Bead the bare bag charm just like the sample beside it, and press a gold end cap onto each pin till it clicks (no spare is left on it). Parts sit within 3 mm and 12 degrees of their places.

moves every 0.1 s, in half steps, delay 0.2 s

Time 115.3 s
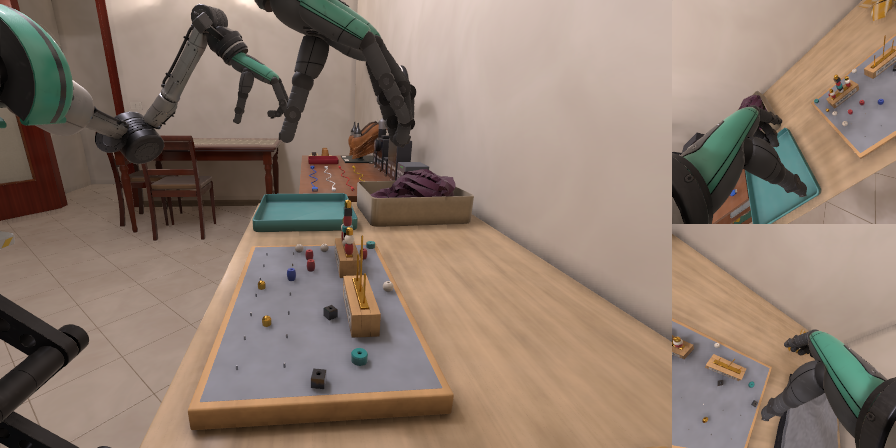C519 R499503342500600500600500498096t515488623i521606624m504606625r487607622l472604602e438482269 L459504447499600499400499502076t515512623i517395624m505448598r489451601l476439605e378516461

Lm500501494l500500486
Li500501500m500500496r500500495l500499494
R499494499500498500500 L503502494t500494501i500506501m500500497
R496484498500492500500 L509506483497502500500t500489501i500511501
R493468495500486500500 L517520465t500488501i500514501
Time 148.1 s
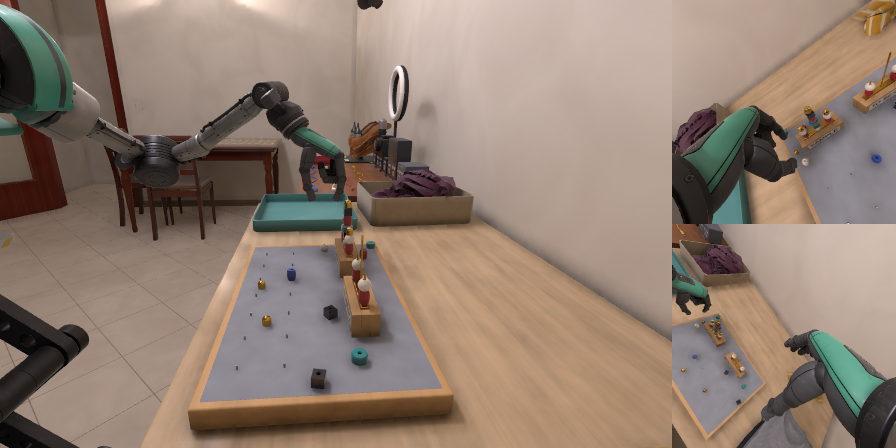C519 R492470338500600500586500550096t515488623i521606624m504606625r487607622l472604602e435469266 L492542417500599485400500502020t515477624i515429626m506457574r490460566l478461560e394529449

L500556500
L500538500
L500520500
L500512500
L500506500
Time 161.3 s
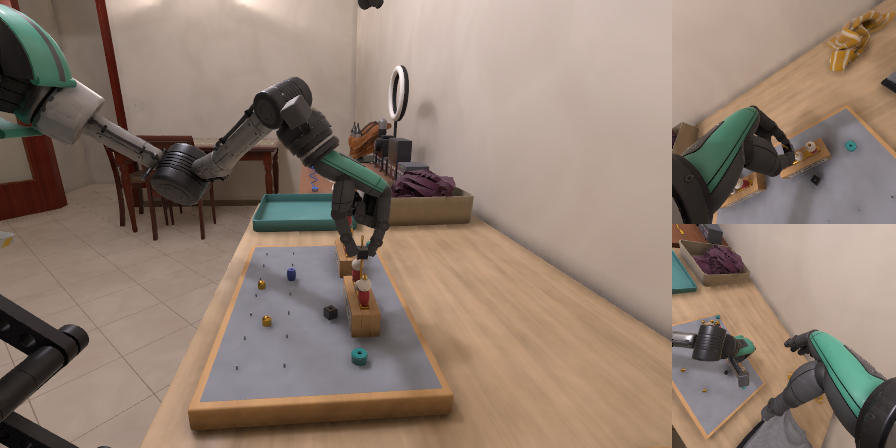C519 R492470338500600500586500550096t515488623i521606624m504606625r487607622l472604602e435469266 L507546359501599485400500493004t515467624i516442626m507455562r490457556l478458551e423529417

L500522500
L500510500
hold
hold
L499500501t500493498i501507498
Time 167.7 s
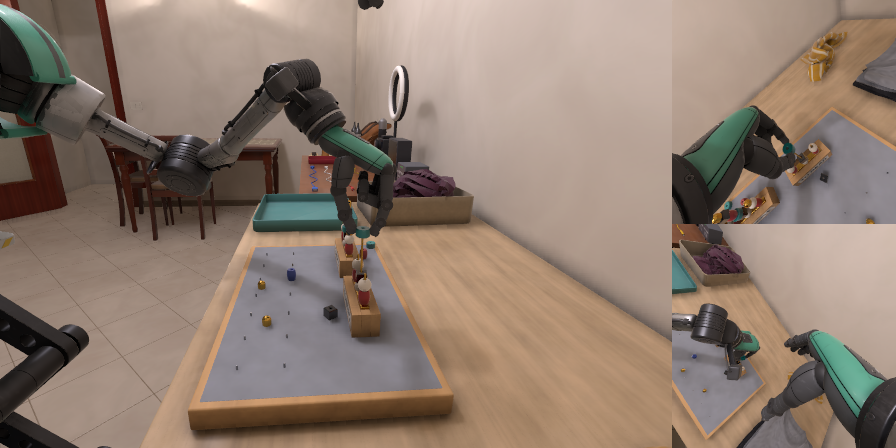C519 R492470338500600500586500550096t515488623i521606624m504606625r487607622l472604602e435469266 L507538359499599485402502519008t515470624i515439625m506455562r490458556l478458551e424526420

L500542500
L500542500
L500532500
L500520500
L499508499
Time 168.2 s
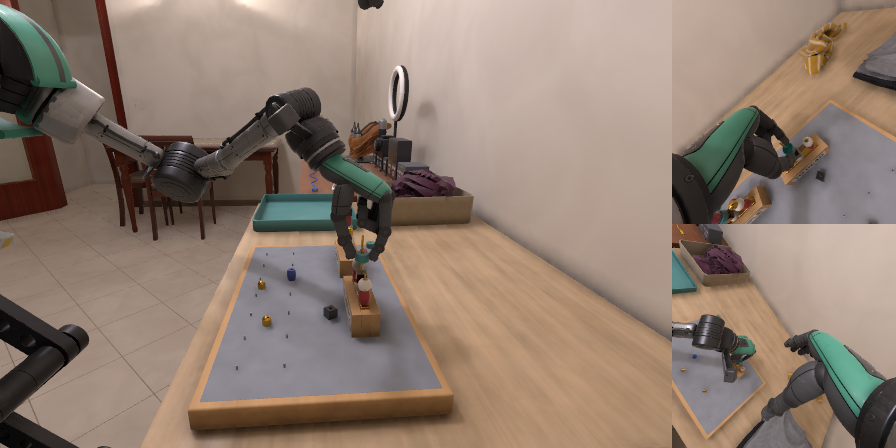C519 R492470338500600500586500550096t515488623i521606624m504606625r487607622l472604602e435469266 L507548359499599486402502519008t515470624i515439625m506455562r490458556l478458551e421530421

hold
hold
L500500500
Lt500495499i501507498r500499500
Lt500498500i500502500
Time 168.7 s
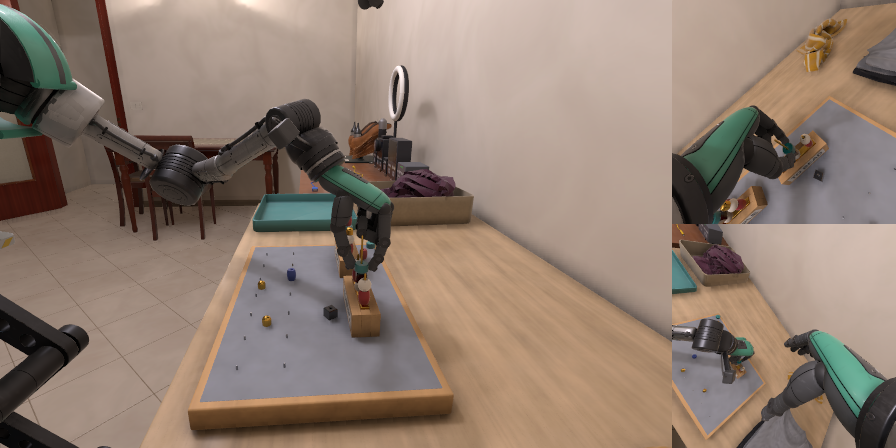C519 R492470338500600500586500550096t515488623i521606624m504606625r487607622l472604602e435469266 L507550359499599486402502519008t515470624i515439625m506455562r490458556l478458551e421531421

L500500500t500501500i500499500r500501500
Lt500501500i500499500r500501500
Lt500502500i500498500
L499488501t500502500i500497500
L499474501500502500500t500505500i499493500m500500502r500500501l500501501
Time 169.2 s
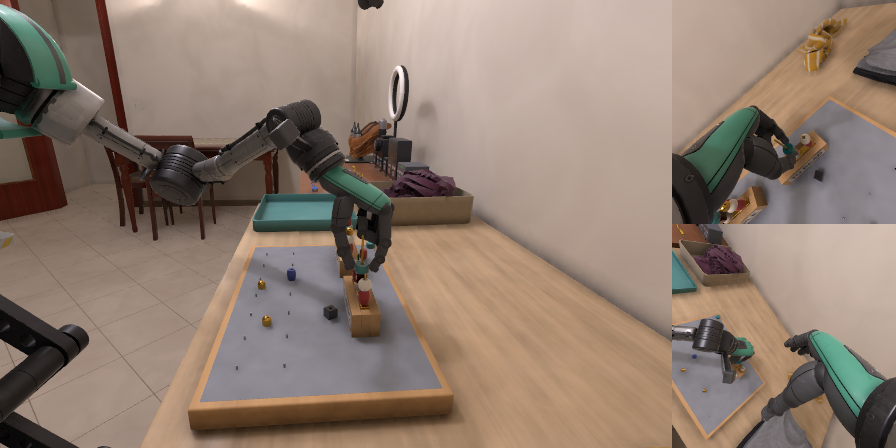C519 R492470338500600500586500550096t515488623i521606624m504606625r487607622l472604602e435469266 L507550359499599486402502519010t515472624i515438626m506455562r490459556l478458551e421531421

L501458510501510499500i500493500m500503504r500501502l500501504
L500448521503520497500t500502500m500500505r500501506l500501503
L501450534503528497500t500501500m500499507r500501504l501501506
L504460543503534497500m500500506l501501504
L506468548503536497500m500501505r500500502l501501504
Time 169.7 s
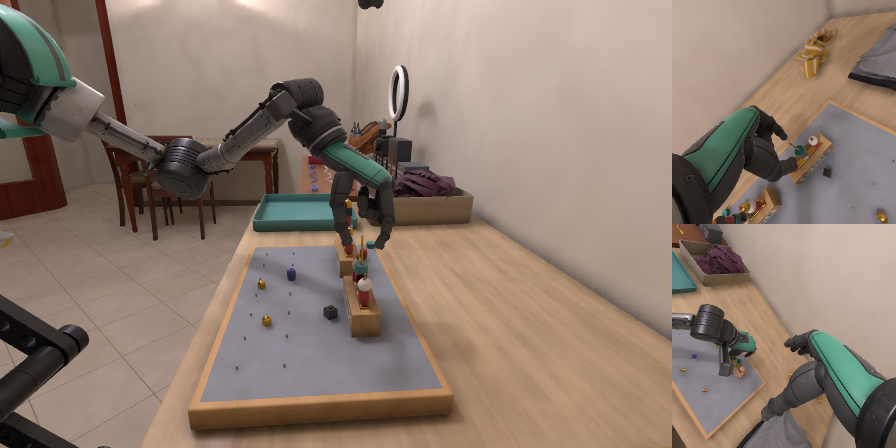C519 R492470338500600500586500550096t515488623i521606624m504606625r487607622l472604602e435469266 L507541362499599487404503529018t515476624i515430626m506456567r490460561l478460555e422527422

L505474553504536496500m500501503r500500502
L505480555506536497500m500500502r500500502
L506486557504536499500r500500502
L506492557503536497500r500500502
L504496558504538496500
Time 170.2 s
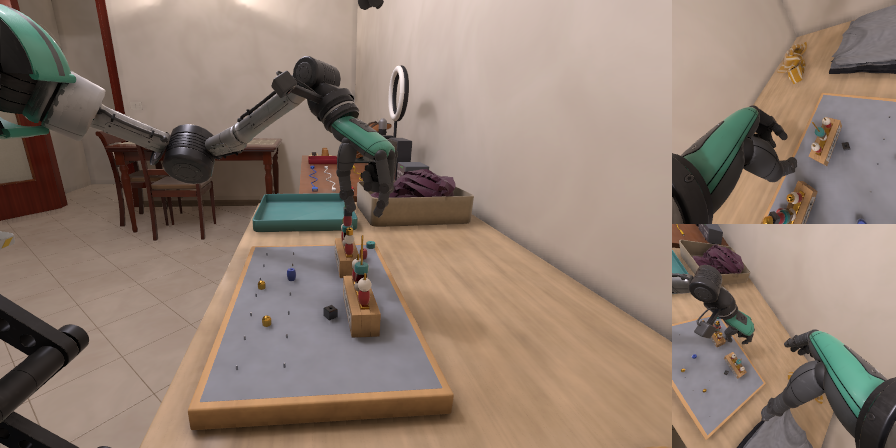C519 R492470338500600500586500550096t515488623i521606624m504606625r487607622l472604602e435469266 L509534376498600491420503559019t515477624i515429626m507457573r490460564l479461559e423521429

L506498560504538496500
L506504560506536497500
L504510558506536497500
L504514558504536499500
L505522555503536497500
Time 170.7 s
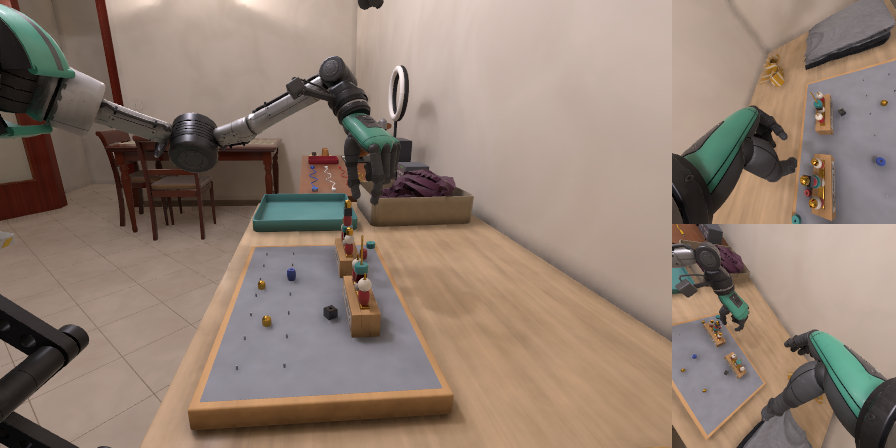C519 R492470338500600500586500550096t515488623i521606624m504606625r487607622l472604602e435469266 L511534393498600496445502583019t515477624i515429626m507457574r490460566l479461559e424516432

L506532551504534496500
L505548547504530496500
L504562537504522499500
L503578521503512500500
L501580507501504499500
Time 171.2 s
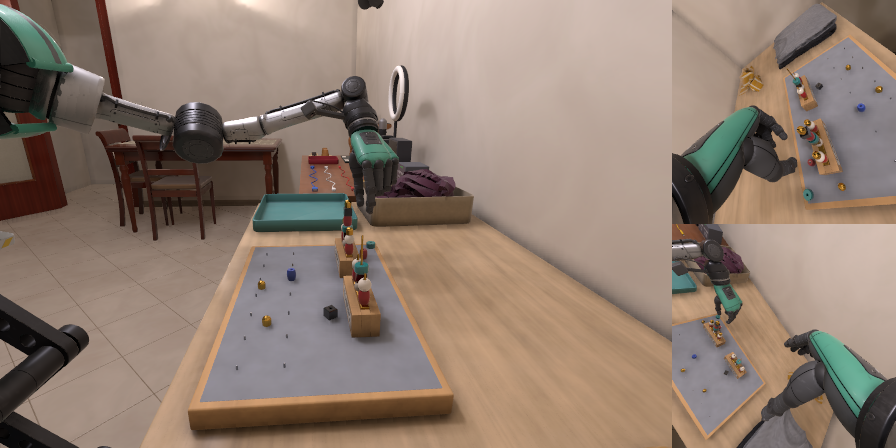C519 R492470338500600500586500550096t515488623i521606624m504606625r487607622l472604602e435469266 L512545408500600499474501597019t515477624i515429626m507457574r490460566l479461559e428510430

L500564500
L500542500
L500526500
L499516499
hold
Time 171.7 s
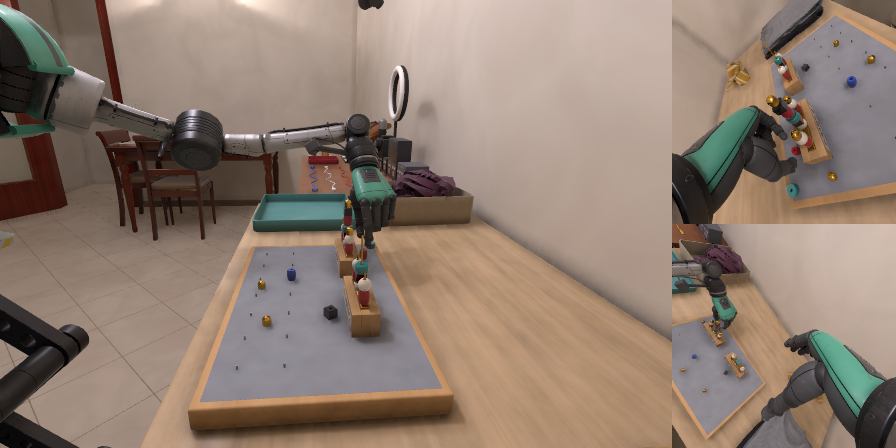C519 R492470338500600500586500550096t515488623i521606624m504606625r487607622l472604602e435469266 L512561409500600500476500597019t515477624i515429626m507457574r490460566l479461559e428514427

hold
hold
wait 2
L501512501t500496500i500506499
L501524501
L500524500t500496500i500506500
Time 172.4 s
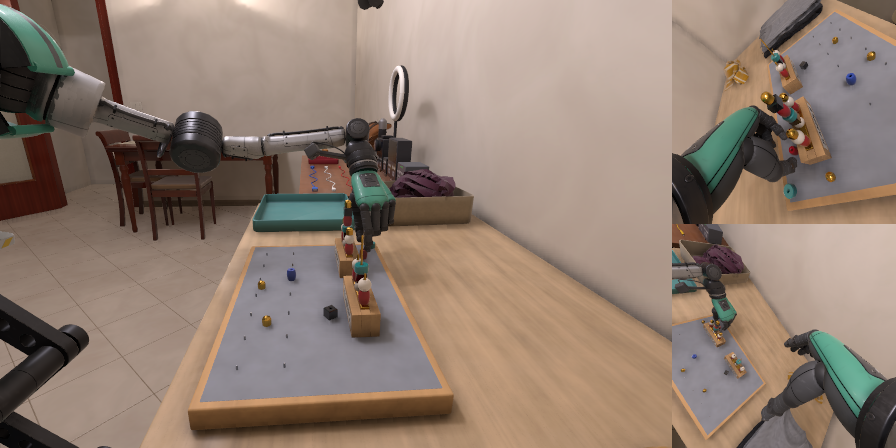C519 R492470338500600500586500550096t515488623i521606624m504606625r487607622l472604602e435469266 L512562409500600500476500597019t515477624i515429626m507457574r490460566l479461559e428515427

L500516500t500497500i500504500
L500510500t500497500i500504500
Lt500497500i500505500
Lt500496500i500504500
Lt500496500i500505500
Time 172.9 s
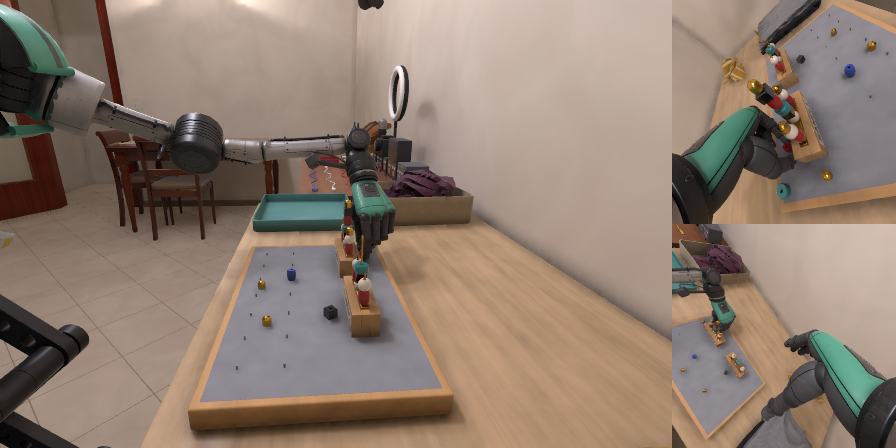C519 R492470338500600500586500550096t515488623i521606624m504606625r487607622l472604602e435469266 L512567409500600500476500597009t515471624i516437625m507457574r490460566l479461559e428516426

Lt500499500
L500498500t500497499i501504498
L500486500t501493498i502508497m500500497r500500498l500500498
L500466500t501491497i501507497r500500497l501500497
L499438501i501507498m500500497r500500497
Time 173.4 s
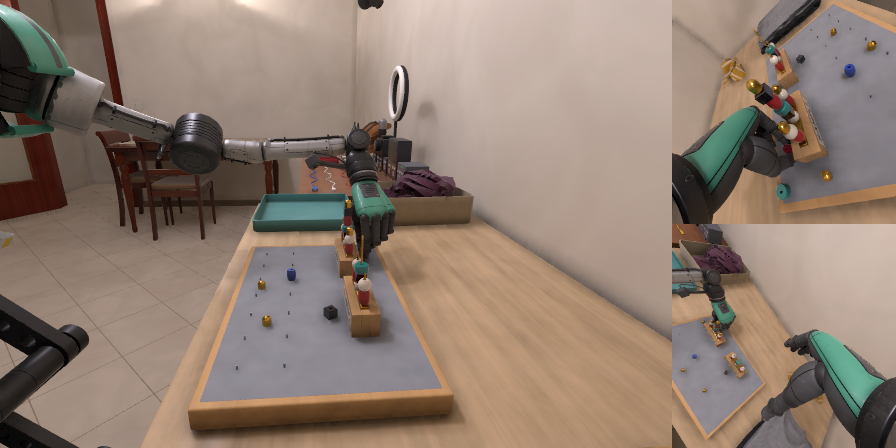C519 R492470338500600500586500550096t515488623i521606624m504606625r487607622l472604602e435469266 L512567409500600500476500597005t515469624i516441626m507457574r490460566l479461559e428516426

L497414497500498500500t501492498m500500497r500500497l501499497
L496406484500490500500m500500497r500500497e495482524
L494410467500480500500m500500497r500500497l500500498
L493426447500472500500m500500497r500500497l500500498
L492442432499466501500
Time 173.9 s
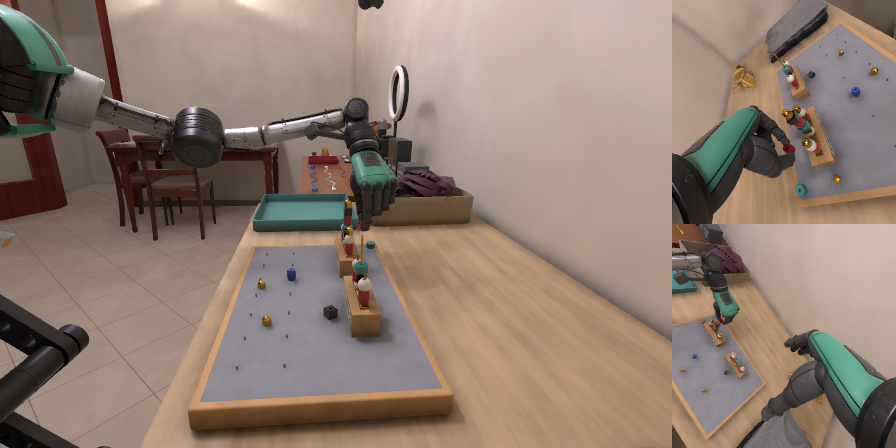C519 R492470338500600500586500550096t515488623i521606624m504606625r487607622l472604602e435469266 L512547407501600500471500596004t515468624i516441625m507457569r490460561l479460555e426512431

L491456422499464501500m500500497r500499498l500499498
L492464418499464501500
L491472413499464501500
L490476412500464500500m500499498r499499499l500499499
L490482415499464499500
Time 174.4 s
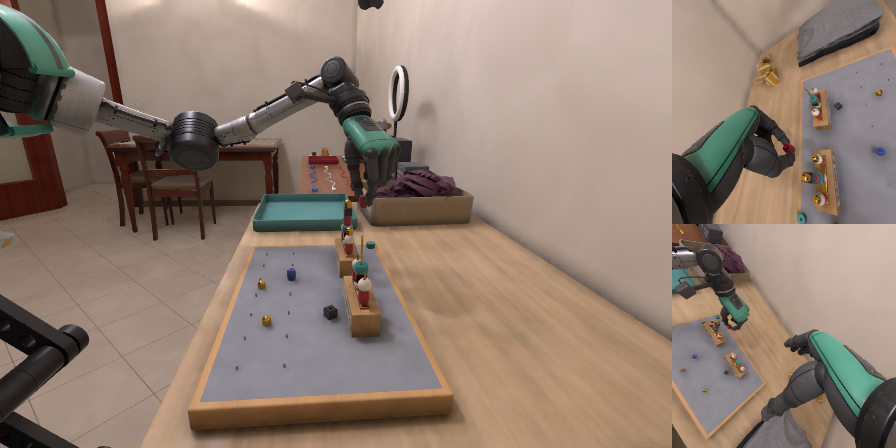C519 R492470338500600500586500550096t515488623i521606624m504606625r487607622l472604602e435469266 L510533387500600500442500582004t515468624i516441625m507456564r490460558l479459552e425516431

L491486416497464500500
L492494423499466501500r500498499
L493498433500470500500
L495502453499480499500
L496506471499488499500
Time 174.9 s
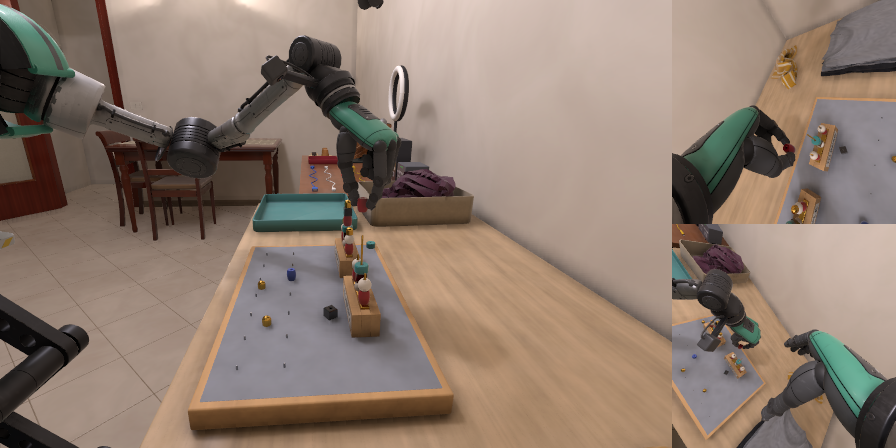C519 R492470338500600500586500550096t515488623i521606624m504606625r487607622l472604602e435469266 L508530366500600500421500561005t515468624i516441625m507455563r490458556l478459552e428518425

L498510486
L499510493
L499506499
hold
hold
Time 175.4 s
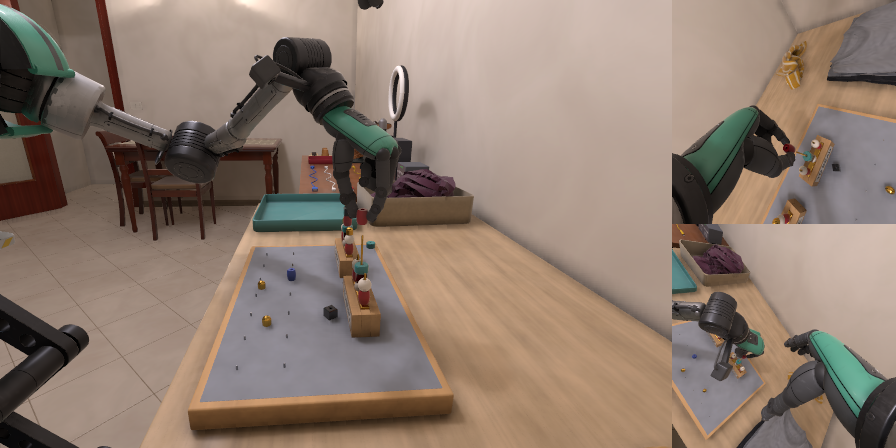C519 R492470338500600500586500550096t515488623i521606624m504606625r487607622l472604602e435469266 L507532359501600500415501552005t515468624i516441625m507455563r490457556l478459551e428519421

L500500500
hold
L500500500501500501500
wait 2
L501506501
L503514503
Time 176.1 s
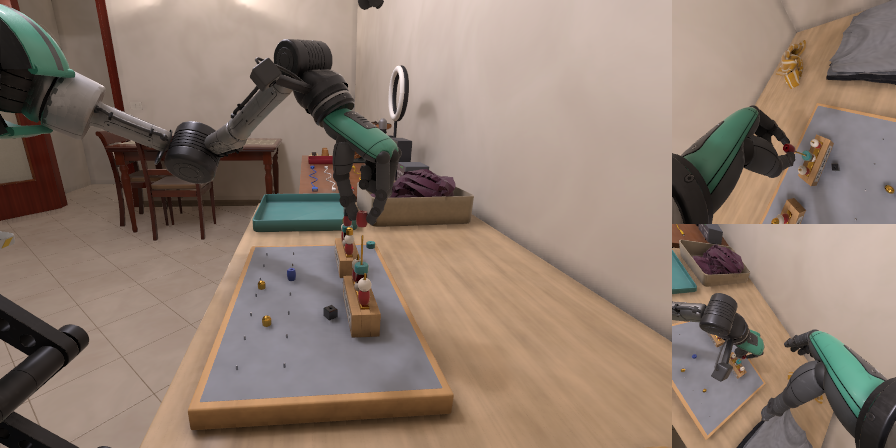C519 R492470338500600500586500550096t515488623i521606624m504606625r487607622l472604602e435469266 L507532359500600500415500552005t515468624i516441625m507455563r490457556l478459551e429519421

L500520503
L499520501
L500520500
L500522500
L500530500
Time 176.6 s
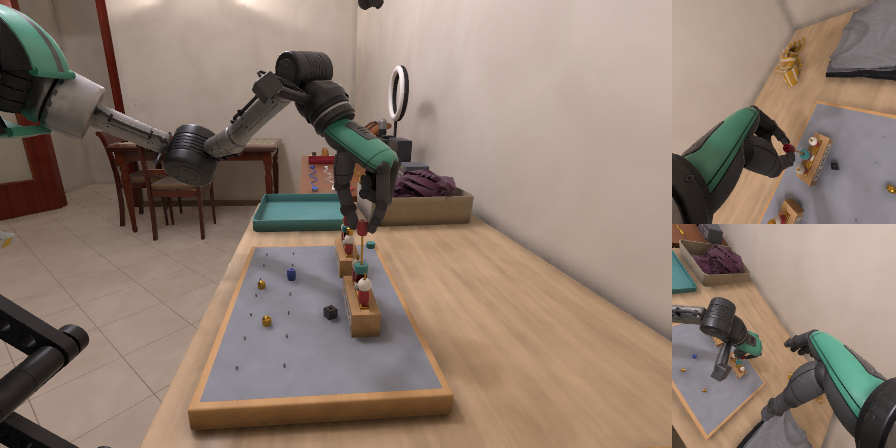C519 R492470338500600500586500550096t515488623i521606624m504606625r487607622l472604602e435469266 L507536359500600500415500552005t515468624i516441625m507455563r490457556l478459551e427521421

L500536500
L500532500
L500522500
hold
hold
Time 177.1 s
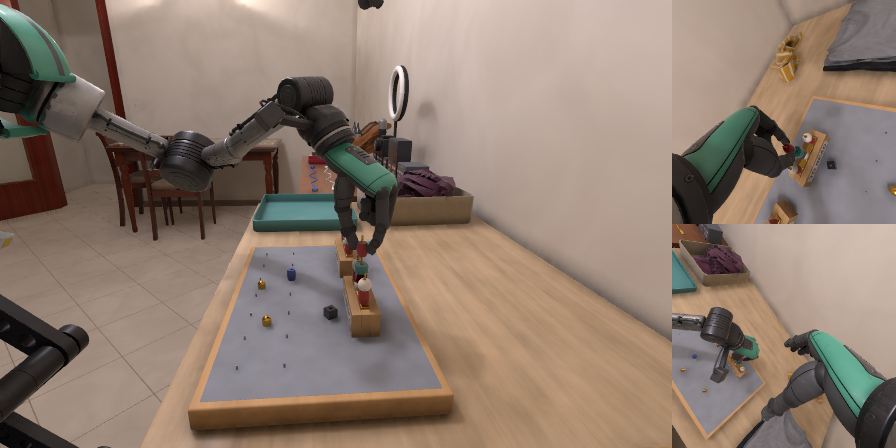C519 R492470338500600500586500550096t515488623i521606624m504606625r487607622l472604602e435469266 L508544359500600500415500552005t515468624i516441625m507455563r490457556l478459551e425524421

hold
L500500500t501496499i500504499
L500502500t499500500i500501500
Lt500501500i500499500
L497498500t500502500i500499500
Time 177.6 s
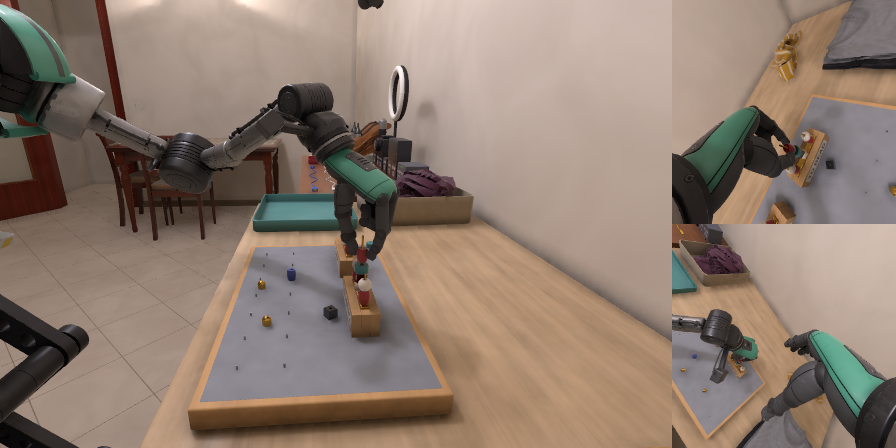C519 R492470338500600500586500550096t515488623i521606624m504606625r487607622l472604602e435469266 L508546359500600500415500552006t515469624i516441626m507455563r490457556l478459551e425525421

L497488500t500502500i500498500
L497476500501500499500t500503500i500497500
L493466498506508495500t500506500i499492500m500500503r500500503l500501502
L487464495512516489500t500504500m500501504r500501504l501503503
L480474493516520485500i499495500m500501508r500504505l501502505
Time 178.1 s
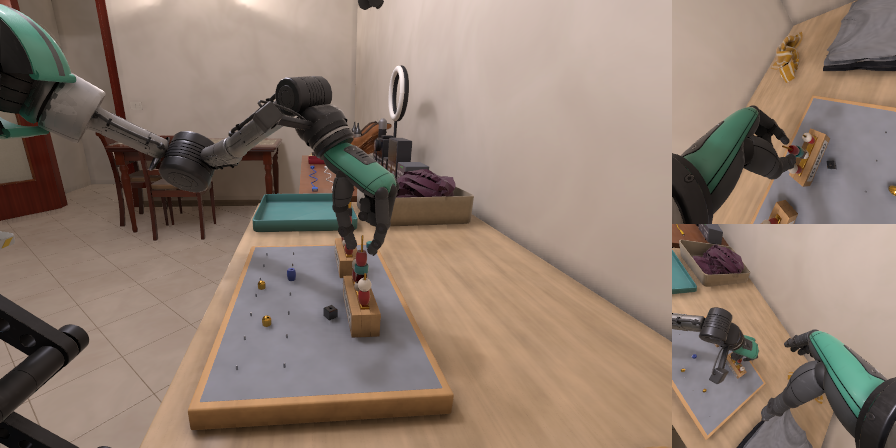C519 R492470338500600500586500550096t515488623i521606624m504606625r487607622l472604602e435469266 L507542359501600501415500553010t515472624i516438626m507455563r490457556l478459551e425524421

L473484492518522481500r500502505
L471496492519524482500i500499500r500500504l500500503
L469506493519524482500m499500502r500499503
L469516493519524482500m499500502r500500502l500500502
L472526493519524482500m500500502r500500502
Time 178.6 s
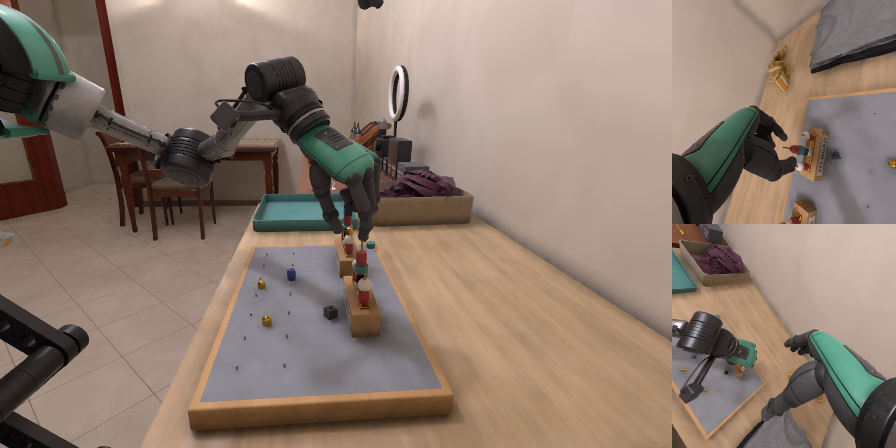C519 R492470338500600500586500550096t515488623i521606624m504606625r487607622l472604602e435469266 L502537358518597515428502569017t515475624i515431626m507457571r490459564l479461557e425522425

L475540493518522484500m500500502l500500502
L479556495513518488500r500500501e476512522
L486570497507510493500
L496578498
L500566500
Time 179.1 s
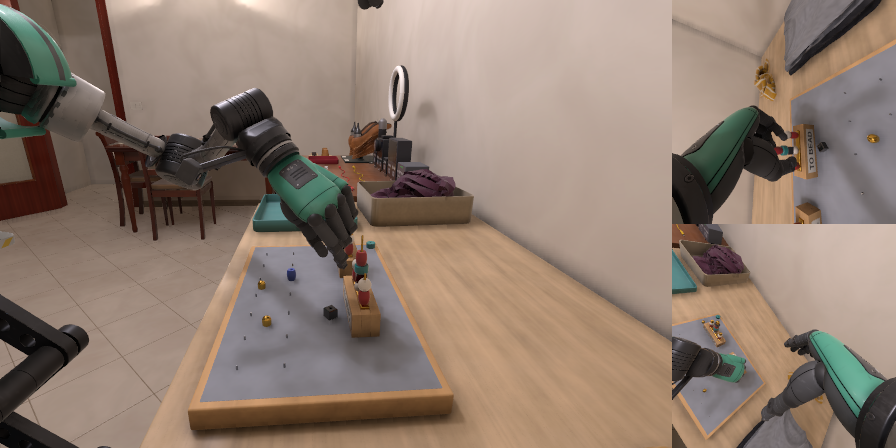C519 R492470338500600500586500550096t515488623i521606624m504606625r487607622l472604602e435469266 L496548356536590524443500582017t515475624i515430626m506457574r490459566l478461560e419525430

L500544500
L500526500
L500514500
hold
L500500500
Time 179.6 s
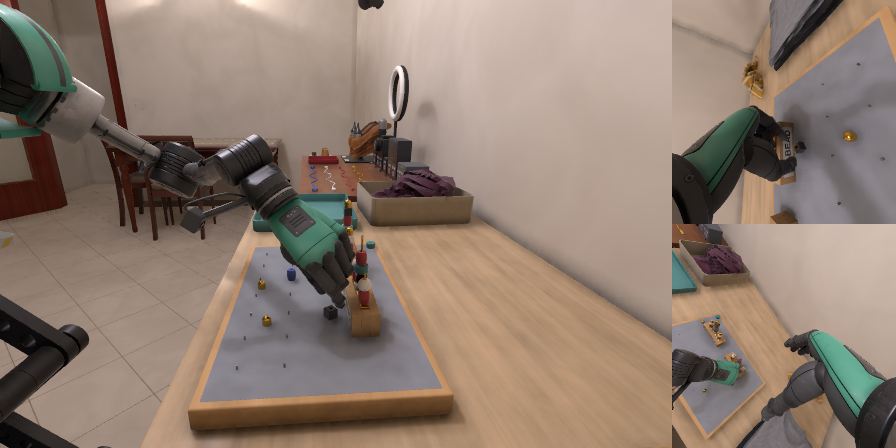C519 R492470338500600500586500550096t515488623i521606624m504606625r487607622l472604602e435469266 L495562356536590525443500582017t515475624i515430626m506457574r490460566l478461560e415530431

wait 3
L500512500t500496500i500506500
L500524500500498500500
L499524499t500496500i500506499
L499518499t500496500i500507499
L499512499i500505500
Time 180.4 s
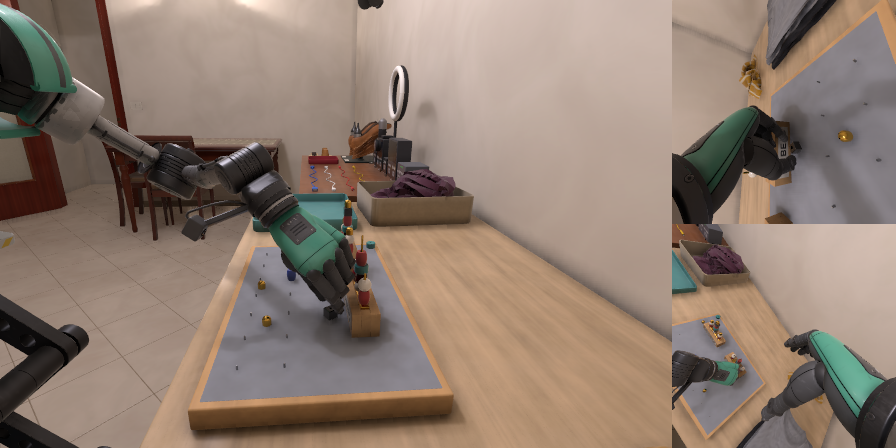C519 R492470338500600500586500550096t515488623i521606624m504606625r487607622l472604602e435469266 L495565356536590525443500582012t515473624i515435626m506457574r490460566l478461560e414531431

Lt500497500
Lt500497500i501504500
Lt500499500i501505500
Lt500497499i500504499l501500499
L500498503t501493498i501507497m500500497r500500497l501500497
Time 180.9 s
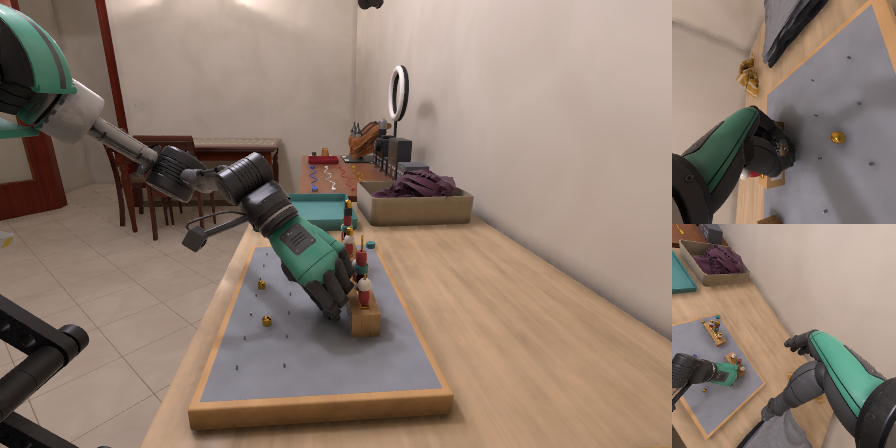C519 R492470338500600500586500550096t515488623i521606624m504606625r487607622l472604602e435469266 L495568356536590525442500582005t515469624i516441626m506457574r490460566l478461560e414532430

L500486503t501491498i501507497
L500468500t501490497i501508497m500500497r500500497l501500497
L499440499m500500497r500500497l501499497
L500416500500502500500t501491498m500500497r500500497
L507404502500512500500m500500497r500500497l500500498
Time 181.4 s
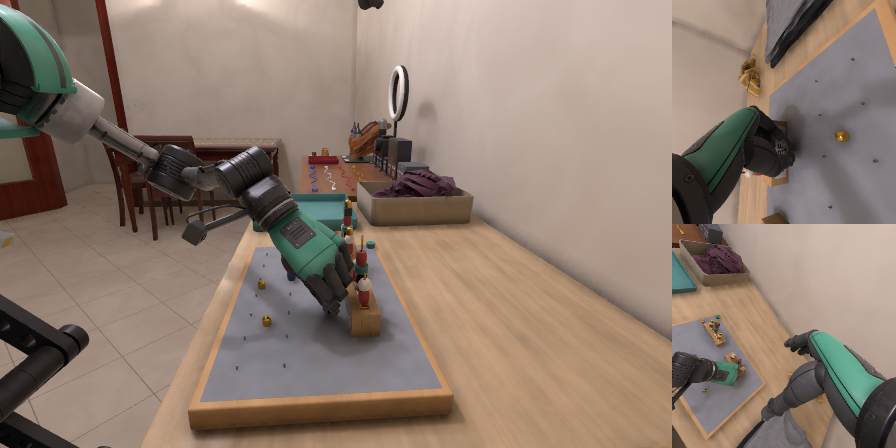C519 R492470338500600500586500550096t515488623i521606624m504606625r487607622l472604602e435469266 L495564356536590525442500582003t515468624i516442625m506457571r490460563l479461557e414531431

L513406505500524500500m500500497r500500497l500500498
L520418507500532500500
L524434508501536501500m500500497r500499498l500499498
L524450508501536501500
L524462505500534500500m500500497r499499498
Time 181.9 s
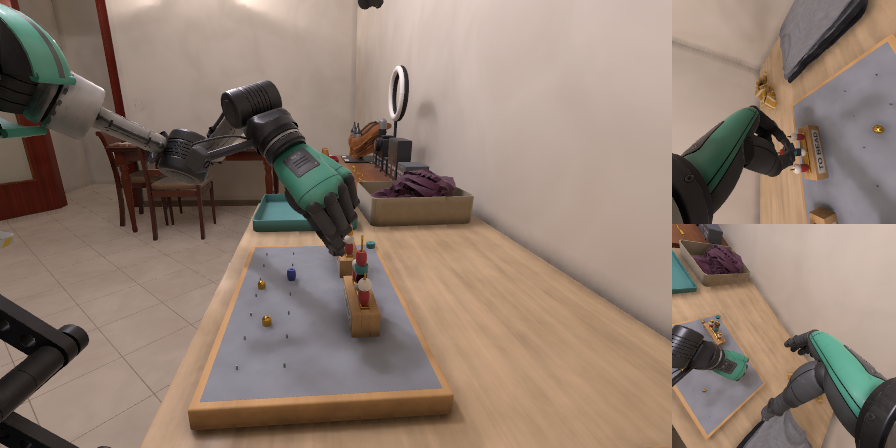C519 R492470338500600500586500550096t515488623i521606624m504606625r487607622l472604602e435469266 L498541357539590519456500590003t515468624i516442625m506456567r490460559l479460553e420522432

L522474504499532499500
L520480507499528499500m500499498r500499499l500499499
L515490505500522500500
L510498502500514500500
L504506502500506500500r499499499
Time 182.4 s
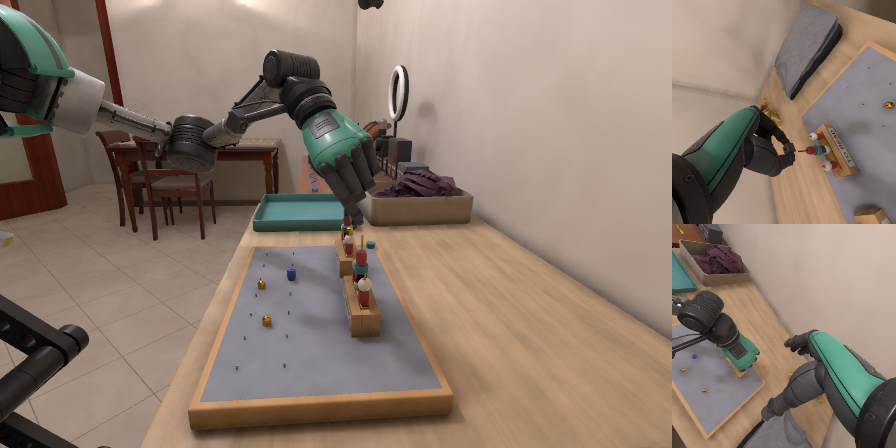C519 R492470338500600500586500550096t515488623i521606624m504606625r487607622l472604602e435469266 L505531358543590505488500599004t515468624i516442625m506456563r490458556l478459551e425516431

L501510501
hold
L500502500501500499500
hold
hold
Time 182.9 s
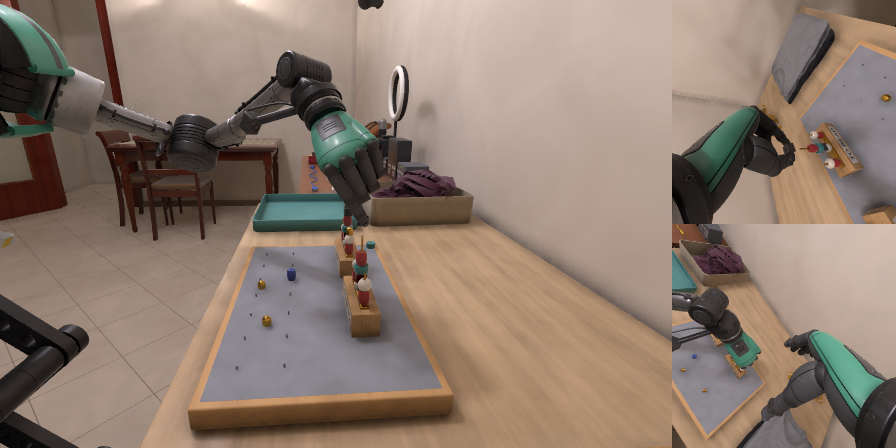C519 R492470338500600500586500550096t515488623i521606624m504606625r487607622l472604602e435469266 L506533358543590503492500600004t515468624i516442625m506455563r490457556l478458551e425516430

hold
L500508500
L500516500
L500520500
L500520500
L500522500
